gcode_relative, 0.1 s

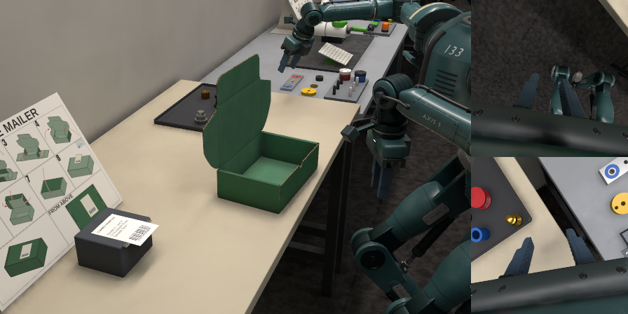R 382 -603 108, 29 -27 -92, -74 -67 -4, 54. L 333 276 143, 1 0 -100, -1 -100 0, 34. Base. Camera 709 1282 752, -7 -88 -46, -100 8 -1

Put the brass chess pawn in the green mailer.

M100 (base) -2.6 -13.9 1.6
